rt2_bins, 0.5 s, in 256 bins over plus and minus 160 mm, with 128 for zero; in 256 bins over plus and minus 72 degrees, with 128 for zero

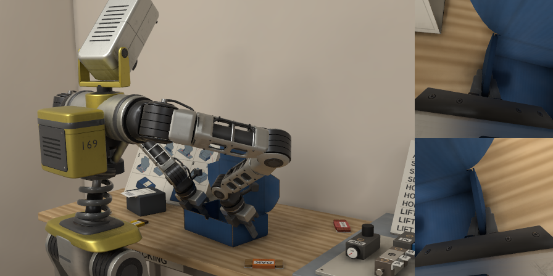R 457 -144 25, 56 -2 -83, -4 -100 0, 9. L 470 86 26, 58 -3 -82, -4 -100 0, 10. Base. Camera -778 -1269 617, 67 72 -17, 73 -69 -2

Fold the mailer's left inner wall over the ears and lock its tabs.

0 128 128 128 128 128 128 235 128 128 137 128 128 128 235 128 128 128
